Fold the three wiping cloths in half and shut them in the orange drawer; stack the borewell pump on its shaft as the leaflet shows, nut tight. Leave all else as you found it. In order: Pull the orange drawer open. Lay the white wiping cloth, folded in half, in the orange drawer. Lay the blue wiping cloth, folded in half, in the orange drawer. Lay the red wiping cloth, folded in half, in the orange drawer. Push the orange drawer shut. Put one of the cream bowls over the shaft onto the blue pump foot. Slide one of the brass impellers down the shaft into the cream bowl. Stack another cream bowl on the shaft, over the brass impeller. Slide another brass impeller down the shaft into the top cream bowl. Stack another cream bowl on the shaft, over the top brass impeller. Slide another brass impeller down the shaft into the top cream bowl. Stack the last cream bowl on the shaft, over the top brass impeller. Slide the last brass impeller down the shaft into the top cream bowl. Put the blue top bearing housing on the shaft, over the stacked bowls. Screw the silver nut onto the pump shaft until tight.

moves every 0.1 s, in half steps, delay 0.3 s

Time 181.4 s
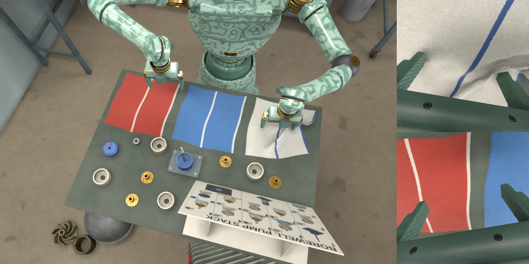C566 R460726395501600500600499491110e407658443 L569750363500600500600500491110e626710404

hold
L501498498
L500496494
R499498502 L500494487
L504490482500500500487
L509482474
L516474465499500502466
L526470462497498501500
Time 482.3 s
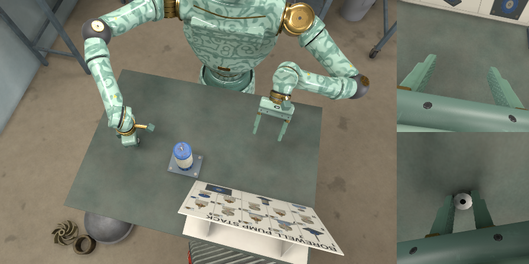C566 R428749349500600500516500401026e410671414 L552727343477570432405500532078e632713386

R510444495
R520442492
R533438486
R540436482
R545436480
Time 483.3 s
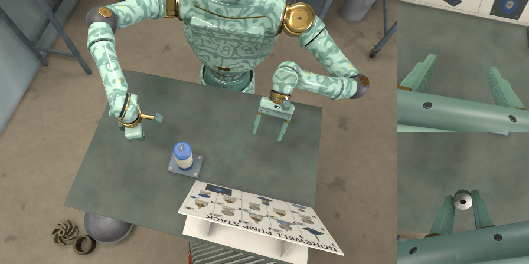C566 R441718342500600500516500401026e420657411 L552727343477570432405500532078e632713386

R552472467
R552480465
R552486465
R550488467
R543490468
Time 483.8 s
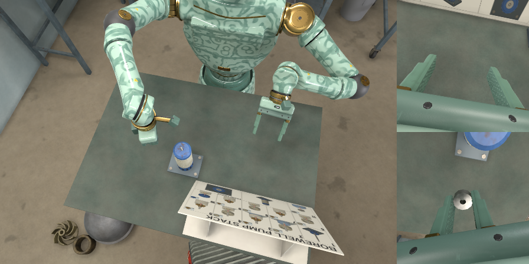C566 R455707333500600500516500401026e435654404 L552727343477570432405500532078e632713386

R536490475
R526494481
R517496489
R508496494
hold
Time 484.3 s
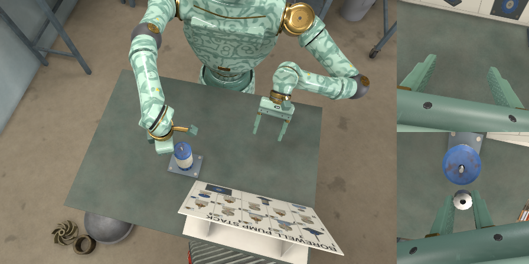C566 R467704325500600500516500401026e455659396 L552727343477570432405500532078e632713386

hold
hold
R503500503
R509500503
R517500506
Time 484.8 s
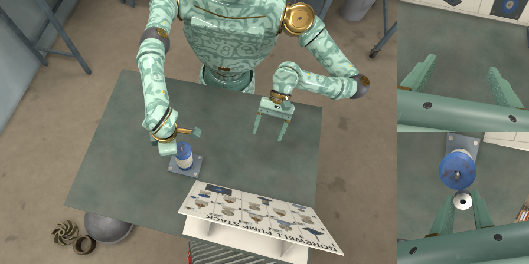C566 R469704324500600500516500401026e461662394 L552727343477570432405500532078e632713386

R523502508
R525502509
R523502506
R518502504
R511500504
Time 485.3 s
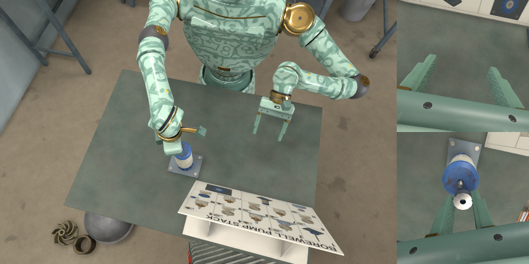C566 R473705325500600500516500401026e460661395 L552727343477570432405499532078e632713386

R506498502
hold
hold
hold
R499500502
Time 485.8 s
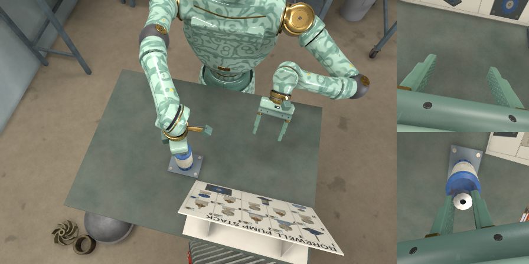C566 R476705325500600500516500401026e461660395 L552727343477570432405500532078e632713386

hold
R501502503
R501502503
R499502502
R499502502
R499502502
hold
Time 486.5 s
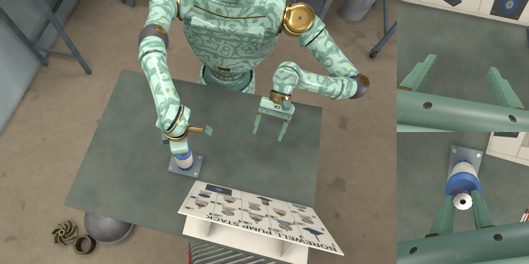C566 R477706325500600500516500401026e460660395 L552727343477570432405499532078e632713386

R499500502
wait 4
R499500502
hold
R499502502
hold
R499500502
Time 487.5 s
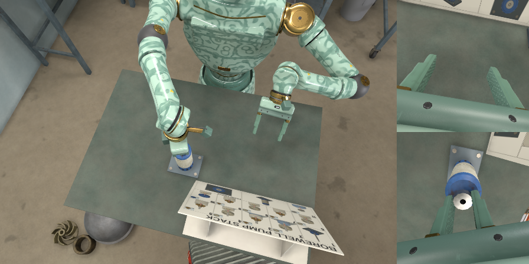C566 R476707325500600500516500401026e460660395 L552727343477570432405499532078e632713386

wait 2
R499500502
hold
R499502502
R499502502
hold
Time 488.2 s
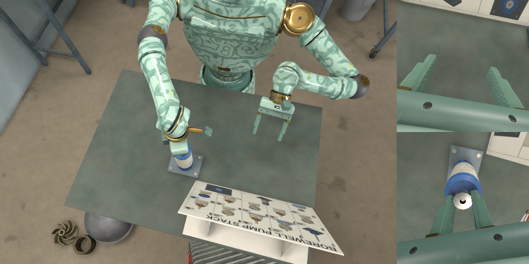C566 R476708325500600500516500401026e459660395 L552727343477570432405499532078e632713386

R499504502
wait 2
R499504502502518501500
R499504502502538501500
R499504502500558500500
R499504502502574501500
R499504502501580503500
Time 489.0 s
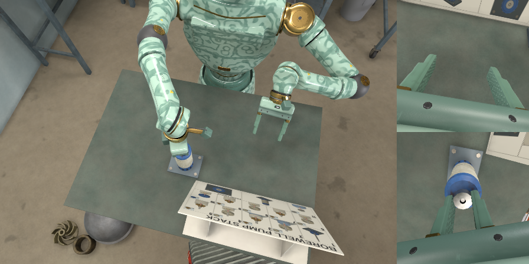C566 R476708325500600500511500401026e459661395 L552727343477570432405499532078e632713386

R499504502501582503500
R499504502502584501500
R499504502499584502500
R499504502501582503500
R499504502502582501500
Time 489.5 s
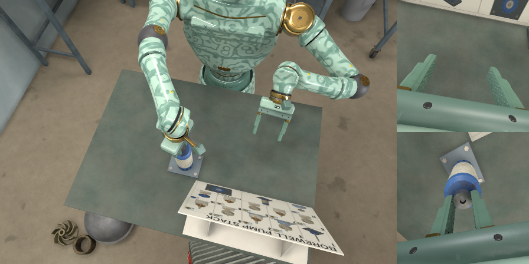C566 R476708325500600500447500416026e459661395 L552727343477570432405499532078e632713386

R499504502499584502500
R499504502501584503500
R499504502502582501500
R499504502501584503500
R499504502501584503500
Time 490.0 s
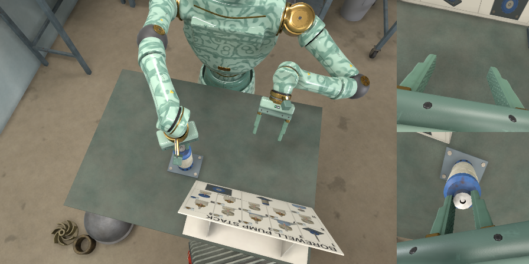C566 R477708325500600500402500478026e459660395 L552727343477570432405499532078e632713386

R499504502499582502500
R499504502501582503500
R499504502502584501500e504500499
R499504502502584501500
R497504501501584503500
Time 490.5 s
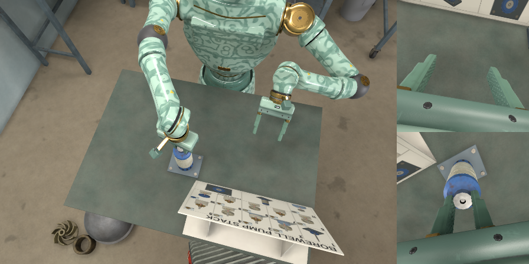C566 R477708325500600500415500553026e459660395 L552727343477570432405499532078e632713386

R497504501501582503500
R497504501501582503500
R499504502501584503500
R499504502501582503500
R499504502502582501500
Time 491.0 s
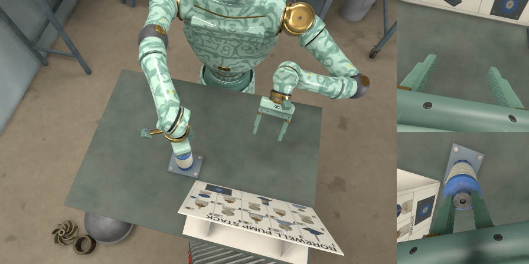C566 R477708325500600500478500598026e460660395 L552727343477570432405499532078e632713386

R499504502502584501500
R499504504501584503500
R499504504502584501500
R499504502502582501500
R499504502502580501500
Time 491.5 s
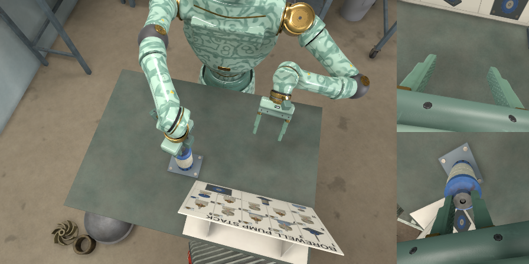C566 R477708325500600500553500585026e460660395 L552727343477570432405499532078e632713386

R499504502502566501500
R499504504502548501500
R499504504502524501500
R499504504502508501500
hold
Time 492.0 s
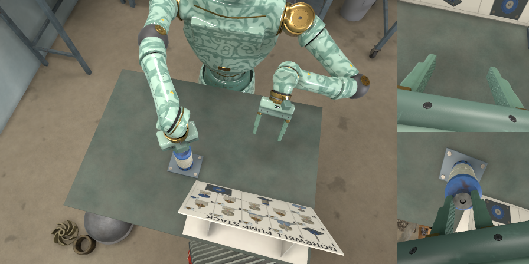C566 R477708325500600500596500527026e460660395 L552727343477570432405499532078e632713386

hold
R499504502500500500519
hold
hold
hold
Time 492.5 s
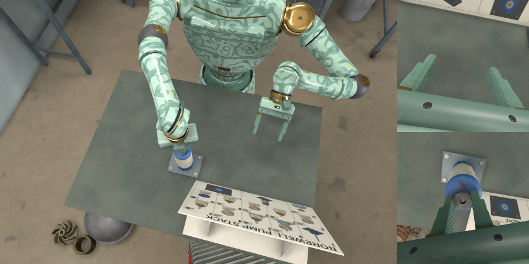C566 R477708325501600500599500516025e460660395 L552727343477570432405499532078e632713386

R501498503500490500500
R499498502500470500500
R499496502500444500500
R499496502500420500500
R502498501500406500500
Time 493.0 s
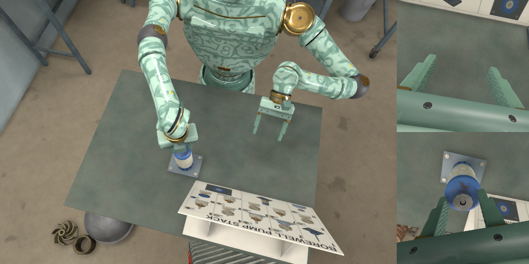C566 R477709325500600500597500522044e459660395 L552727343477570432405499532078e632713386

R502498501500402500500
R501498503501402498500
R499498502501404498500
R497498501498404499500
R500498500498402499500
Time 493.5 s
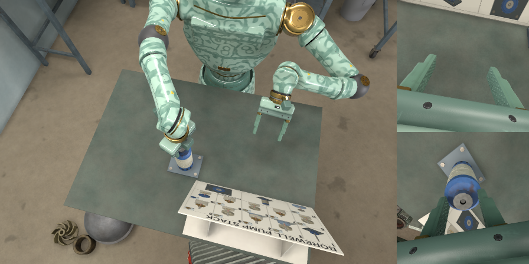C566 R477708325500600500551500586044e460660395 L552727343477570432405499532078e632713386

R499498502500402500500
R501500503500404500500
R502500501499404497500
R500498500499402497500
R499498502500402500500
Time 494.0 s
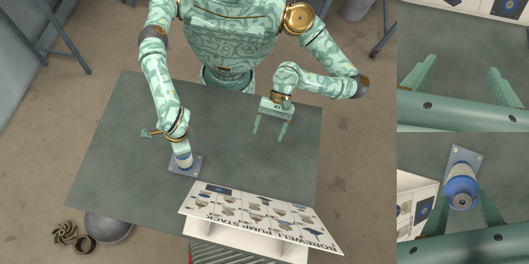C566 R476708325500600500461500592044e460660395 L552727343477570432405499532078e632713386

R499498502500404500500
R500500500501404498500
R500500500501404498500
R500500500498404499500
R499498502498402499500
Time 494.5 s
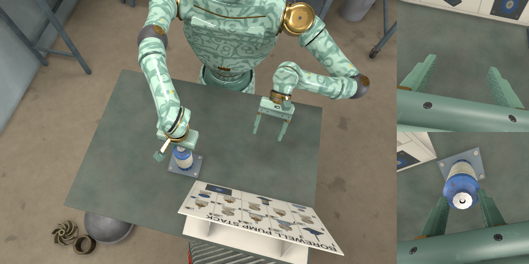C566 R476708325500600500403500523044e459660395 L552727343477570432405499532078e632713386

R499498502501404498500
R500498500501402498500
R502500501498402499500
R499498502498404499500
R499498502501404498500
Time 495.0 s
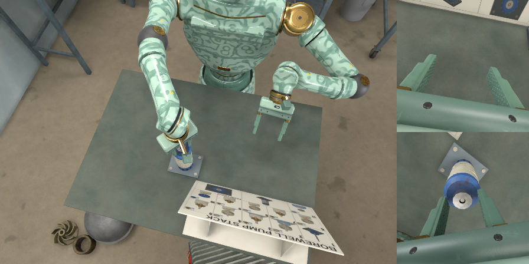C566 R476708325500600500423500436044e459661395 L552727343477570432405500532078e632713386

R499498502501402498500
R502500501500402500500
R499498502500402500500
R499500502501414498500
R499500502501434498500
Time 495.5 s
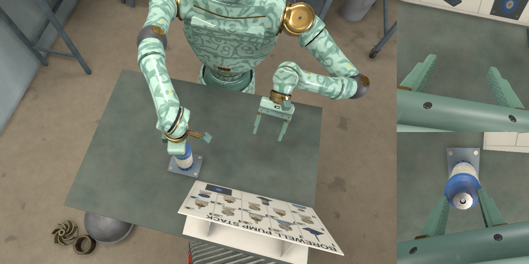C566 R476708325500600500506500400044e459661395 L552727343477570432405499532078e632713386

R499500502500460500500
R500498500500484500500
R502498501500496500500
hold
R499498502500500500460
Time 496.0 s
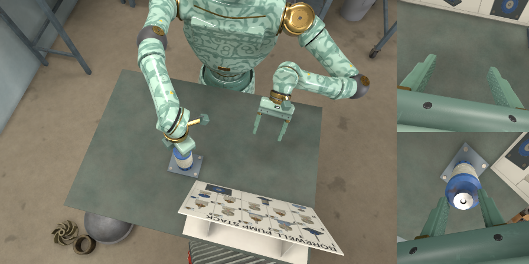C566 R476708325500600500563500422044e459661395 L552727343477570432405499532078e632713386

R499498502500500500460
R499498502500502500473
hold
hold
hold
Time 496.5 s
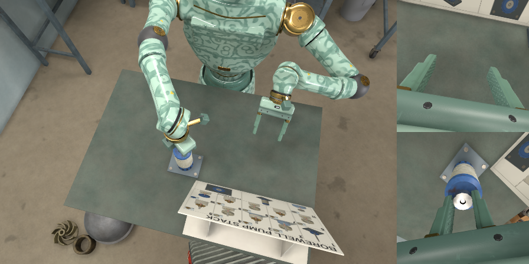C566 R477708325500600500563500423027e459661395 L552727343477570432405499532078e632713386

R499498502500518500500
R499498502499542502500
R499498502499566502500
R499498502500582500500
R499498502500588500500
R499498502499592502500
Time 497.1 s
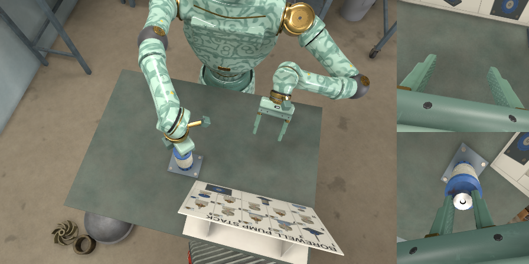C566 R477708325500600500550500414027e459661395 L552727343477570432405499532078e632713386

R499498502499592502500
R499498502499590502500
R499498502501590503500
R499498502501590503500
R499498502499590502500
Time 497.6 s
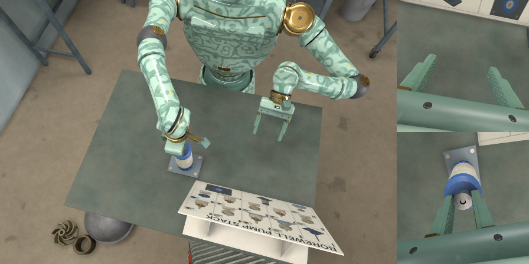C566 R477708325500600500470500405027e459661395 L552727343477570432405499532078e632713386

R499498502500592500500
R499498502499590502500
R499498502499590502500
R499498502499592502500
R499498502501590503500
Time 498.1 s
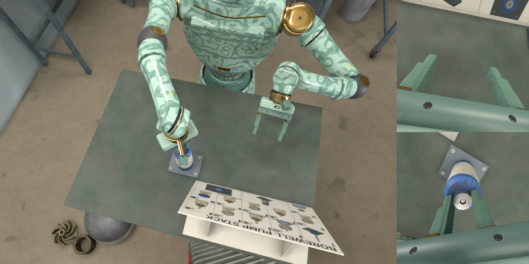C566 R477708325500600500407501462027e459661395 L552727343477570432405499532078e632713386

R499500502501590503500
R499500502499592502500
R499500502499592502500
R499500502502592501500e505496504
R499500502502592501500
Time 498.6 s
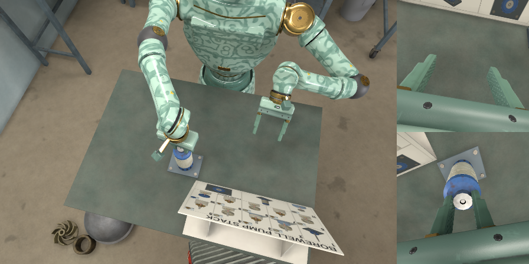C566 R477708325500600500411500546027e459661395 L552727343477570432405499532078e632713386

R499500502501590503500
R499500502501592503500
R499500502502590501500
R499500502500590500500
R499500502501592503500
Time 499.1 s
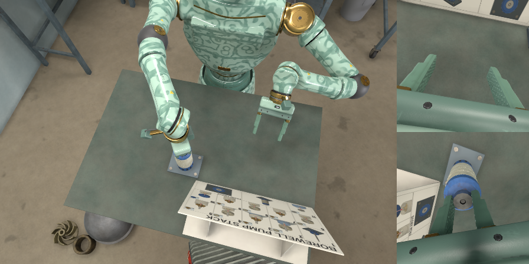C566 R477708325500600500478500598027e459661395 L552727343477570432405499532078e632713386

R499500502502590501500
R499500502500590500500
R499500502499592502500
R499500502501590503500
R499500502500572500500
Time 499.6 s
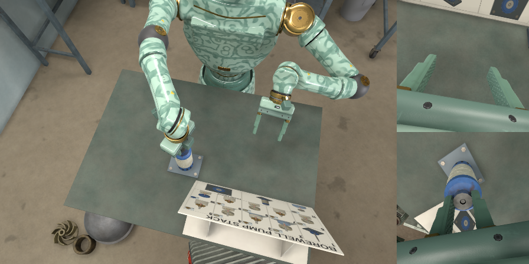C566 R477708325500600500561500580027e460661395 L552727343477570432405499532078e632713386

R499500502500550500500
R499500502500526500500
hold
R499500502500502500500
hold
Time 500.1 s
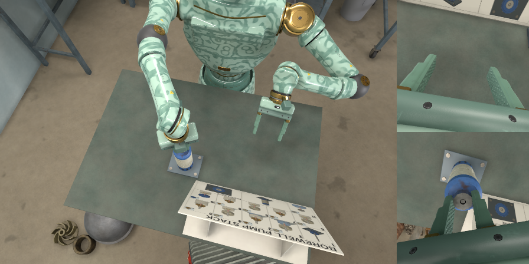C566 R477708325500600500598500520027e459660395 L552727343477570432405499532078e632713386

hold
R499500502500500500517
hold
hold
hold
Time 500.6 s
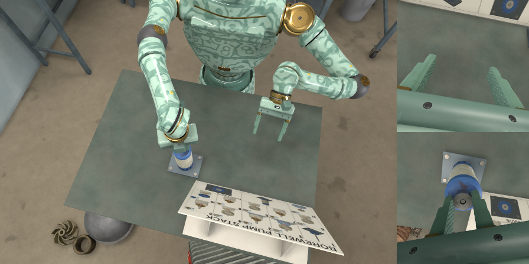C566 R477708325500600500599500516027e459660395 L552727343477570432405499532078e632713386

R499498502500496500500
R499498502500478500500
R500498500500456500500
R502498501500432500500
R501498503500412500500
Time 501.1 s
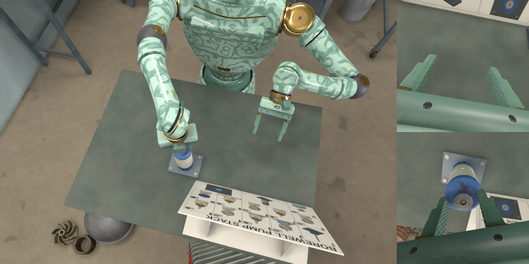C566 R476709325500600500599500517044e459660395 L552727343477570432405499532078e632713386

R499498502500404500500
R499498502501402498500
R502500501501402498500
R502500501498404499500
R499498502498404499500
